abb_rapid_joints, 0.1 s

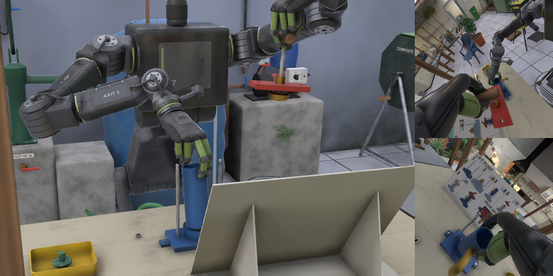R joints 62 43 -61 121 39 -79 54, 506 -118 166, 17 4 -99, 95 24 17, 50, tips 14 14 124, 24 78 125, 6 79 125, -11 43 56, -22 42 51. L joints 114 22 -77 51 127 -98 -48, 519 93 446, -1 0 -100, 4 100 0, 0, tips 15 -41 123, 24 -53 124, 5 -50 123, -10 -43 56, -22 -42 51. Torso joints 404. Base. Camera 1591 -519 612, -89 35 -30, 36 93 1
T_ROB_R: MoveAbsJ [62.5,43.1,-61.3,120.6,38.7,-79.5,53.6], vmax, fine, tool0;
T_ROB_R: g_MoveTo 49.5;
T_ROB_R: Set_thumb [14.5,14.3,124.5];
T_ROB_R: Set_index [23.8,78.3,125.4];
T_ROB_R: Set_middle [6.0,79.4,125.2];
T_ROB_R: Set_ring [-10.5,43.1,55.7];
T_ROB_R: Set_little [-22.1,41.9,50.6];
T_ROB_L: MoveAbsJ [114.4,21.6,-77.3,50.7,126.9,-98.5,-48.0], vmax, fine, tool0;
T_ROB_L: g_MoveTo 0.0;
T_ROB_L: Set_thumb [15.0,-41.1,122.8];
T_ROB_L: Set_index [24.0,-52.6,124.5];
T_ROB_L: Set_middle [5.5,-50.0,123.4];
T_ROB_L: Set_ring [-10.0,-43.0,55.8];
T_ROB_L: Set_little [-21.9,-41.9,50.8];
Set_torso [404.5];
Set_base [0.0,0.0,0.0];

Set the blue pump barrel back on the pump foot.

T_ROB_R: MoveAbsJ [65.8,39.6,-61.4,114.1,44.7,-82.4,50.0], vmax, fine, tool0;
T_ROB_R: g_MoveTo 35.0;
T_ROB_R: Set_thumb [17.5,52.5,113.5];
T_ROB_R: Set_index [21.8,59.1,120.7];
T_ROB_R: Set_middle [5.4,60.2,119.3];
T_ROB_R: Set_ring [-10.7,43.4,55.5];
T_ROB_R: Set_little [-21.7,41.9,50.5];
T_ROB_L: MoveAbsJ [114.6,21.7,-77.2,50.7,127.1,-98.6,-47.9], vmax, fine, tool0;
T_ROB_L: Set_thumb [23.9,-71.9,105.9];
T_ROB_L: Set_index [17.7,-28.9,111.6];
T_ROB_L: Set_middle [5.5,-47.0,122.0];
T_ROB_L: Set_ring [-10.3,-42.3,56.0];
T_ROB_L: Set_little [-21.2,-41.1,51.5];
Set_base [0.1,-0.1,0.0];
